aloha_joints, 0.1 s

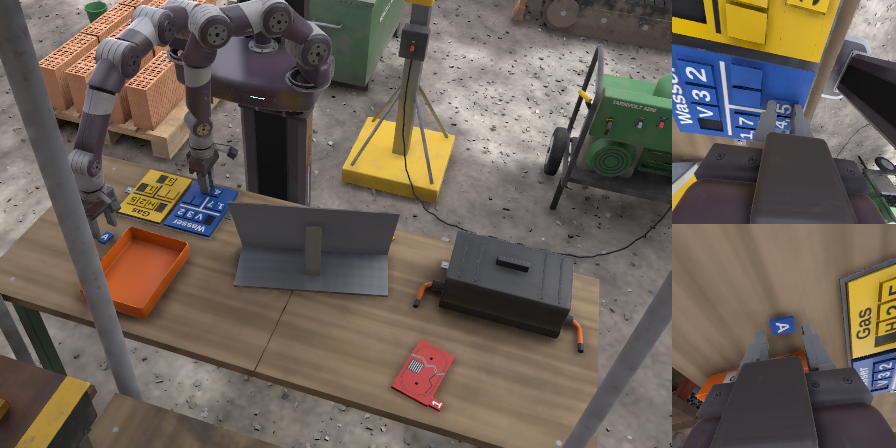R joints 2 72 10 57 0 41 98, 577 -208 43, -1 0 -100, -99 17 0, 50. L joints -42 45 34 96 1 6 -48, 308 -35 36, -1 1 -100, -100 -1 1, 24. Torso joints 842. Base. Camera 1566 722 1270, -69 -20 -69, -31 95 5
[-0.735, 0.780, 0.586, 1.680, 0.023, 0.107, -0.844, 0.25, 0.034, 1.260, 0.178, 0.991, -0.006, 0.715, 1.711, 0.53, 0.842, 0.000, 0.000, 0.000]

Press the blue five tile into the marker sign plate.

[-0.736, 0.785, 0.587, 1.677, 0.023, 0.105, -0.843, 0.25, 0.034, 1.260, 0.178, 0.991, -0.006, 0.715, 1.711, 0.53, 0.842, 0.000, 0.000, 0.000]
